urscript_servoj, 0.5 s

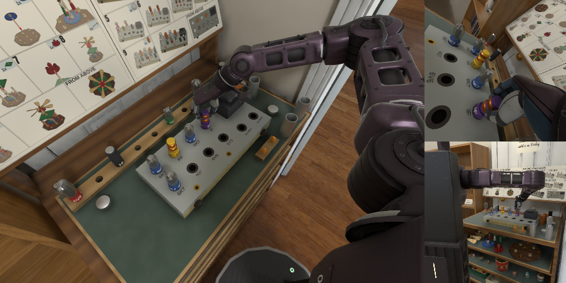R joints 80 95 -98 104 102 -35 -28, 409 -430 109, 5 -1 -100, 89 45 4, 17, tips 13 24 104, 21 54 105, 5 53 105, -8 35 51, -18 33 46. Torso joints 685. Base. Camera 255 -15 614, 17 -54 -83, -96 -29 -1
servoj([1.3929, 1.6625, -1.7082, 1.8157, 1.7796, -0.6119, -0.4943])
rq_move(201)
set_thumb([0.013, 0.024, 0.104])
set_index([0.021, 0.054, 0.105])
set_middle([0.005, 0.053, 0.105])
set_ring([-0.008, 0.035, 0.051])
set_little([-0.018, 0.033, 0.046])
set_torso([0.685])
set_base([0.000, 0.000, 0.0000])

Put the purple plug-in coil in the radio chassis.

servoj([1.3928, 1.6620, -1.7062, 1.8154, 1.7766, -0.6111, -0.4916])
rq_move(160)
set_thumb([0.013, 0.015, 0.104])
set_index([0.020, 0.062, 0.105])
set_middle([0.005, 0.062, 0.105])
set_ring([-0.008, 0.034, 0.052])
set_base([0.000, 0.000, -0.0003])
